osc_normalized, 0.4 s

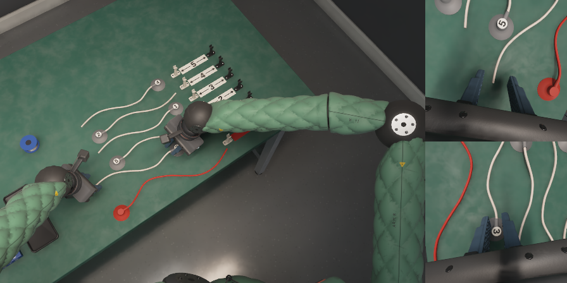R 509 405 51, -17 37 -91, 53 82 23, 20. L 344 607 49, 32 -15 -93, -48 -88 -2, 40. Camera 70 230 1274, 37 4 -93, 23 -97 5

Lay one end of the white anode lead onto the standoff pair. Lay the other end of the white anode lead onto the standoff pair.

[-0.060, 0.074, -0.161, -0.006, 0.005, 0.040, 0.67, 0.039, -0.014, -0.175, -0.006, 0.000, 0.012, 0.67]
